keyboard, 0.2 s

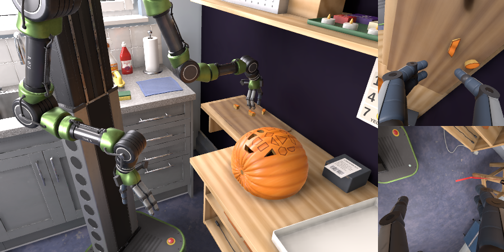R -177 711 674, 24 95 -20, 77 -31 -56, 126, tips 0 -75 146, 12 74 147, -12 74 147. L 350 684 1356, 7 98 -18, 66 9 75, 52, tips 0 35 145, 12 -34 147, -12 -34 147. Base. Camera 778, 0 52 86, 100 1 0

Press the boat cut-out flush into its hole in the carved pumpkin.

L> a6 f5 w22 i6 e7 j2
